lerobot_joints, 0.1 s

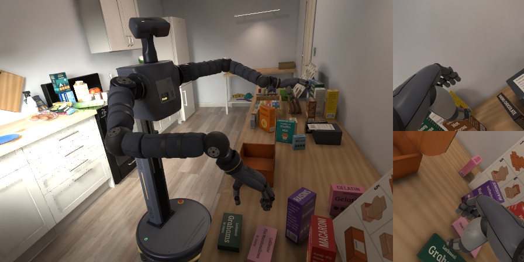R joints 62 46 -58 68 74 -60 -14, 667 -329 944, -5 -6 -100, 88 47 -7, 58, tips 15 10 124, 21 83 125, 4 84 125, -13 84 121, -28 87 109. L joints 95 67 -112 92 2 -44 93, 690 478 1078, 58 32 -75, -75 -15 -64, 65, tips 15 -7 125, 21 -87 126, 4 -87 125, -13 -88 122, -27 -89 109. Torso joints 744. Base. Camera 842 -834 1401, -52 77 -38, 85 52 -10
{"right_j1.pos": 61.9, "right_j2.pos": 45.7, "right_j3.pos": -57.8, "right_j4.pos": 68.0, "right_j5.pos": 74.1, "right_j6.pos": -60.2, "right_j7.pos": -14.1, "right_grip.pos": 61, "right_thumb_x.pos": 14.7, "right_thumb_y.pos": 10.3, "right_thumb_z.pos": 124.3, "right_index_x.pos": 21.3, "right_index_y.pos": 83.4, "right_index_z.pos": 125.4, "right_middle_x.pos": 3.9, "right_middle_y.pos": 83.5, "right_middle_z.pos": 125.2, "right_ring_x.pos": -12.9, "right_ring_y.pos": 84.3, "right_ring_z.pos": 121.2, "right_little_x.pos": -27.7, "right_little_y.pos": 86.7, "right_little_z.pos": 109.1, "left_j1.pos": 95.4, "left_j2.pos": 66.9, "left_j3.pos": -111.8, "left_j4.pos": 92.4, "left_j5.pos": 2.2, "left_j6.pos": -44.1, "left_j7.pos": 92.6, "left_grip.pos": 67, "left_thumb_x.pos": 14.8, "left_thumb_y.pos": -7.2, "left_thumb_z.pos": 125.0, "left_index_x.pos": 21.3, "left_index_y.pos": -86.8, "left_index_z.pos": 125.7, "left_middle_x.pos": 3.6, "left_middle_y.pos": -87.1, "left_middle_z.pos": 125.4, "left_ring_x.pos": -12.6, "left_ring_y.pos": -87.6, "left_ring_z.pos": 121.9, "left_little_x.pos": -27.3, "left_little_y.pos": -88.9, "left_little_z.pos": 109.0, "t1.pos": 743.6, "forward.pos": 0.0, "left.pos": 0.0, "turn_left.pos": 0.0}

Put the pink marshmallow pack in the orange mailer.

{"right_j1.pos": 61.9, "right_j2.pos": 45.6, "right_j3.pos": -58.1, "right_j4.pos": 66.8, "right_j5.pos": 71.6, "right_j6.pos": -59.2, "right_j7.pos": -9.5, "right_grip.pos": 66, "right_thumb_x.pos": 14.7, "right_thumb_y.pos": 7.3, "right_thumb_z.pos": 124.3, "right_index_x.pos": 21.3, "right_index_y.pos": 86.4, "right_index_z.pos": 125.4, "right_middle_x.pos": 3.9, "right_middle_y.pos": 86.5, "right_middle_z.pos": 125.2, "right_ring_x.pos": -12.9, "right_ring_y.pos": 85.9, "right_ring_z.pos": 121.2, "right_little_x.pos": -27.7, "right_little_y.pos": 87.4, "right_little_z.pos": 109.1, "left_j1.pos": 96.5, "left_j2.pos": 66.9, "left_j3.pos": -113.4, "left_j4.pos": 89.0, "left_j5.pos": 15.0, "left_j6.pos": -41.7, "left_j7.pos": 86.5, "left_grip.pos": 73, "left_thumb_x.pos": 14.8, "left_thumb_y.pos": -4.8, "left_thumb_z.pos": 125.0, "left_index_x.pos": 21.3, "left_index_y.pos": -89.8, "left_index_z.pos": 125.7, "left_middle_x.pos": 3.6, "left_middle_y.pos": -90.1, "left_middle_z.pos": 125.4, "left_ring_x.pos": -12.6, "left_ring_y.pos": -90.6, "left_ring_z.pos": 121.9, "left_little_x.pos": -27.3, "left_little_y.pos": -91.9, "left_little_z.pos": 108.0, "t1.pos": 745.4, "forward.pos": 0.0, "left.pos": 0.0, "turn_left.pos": 0.0}
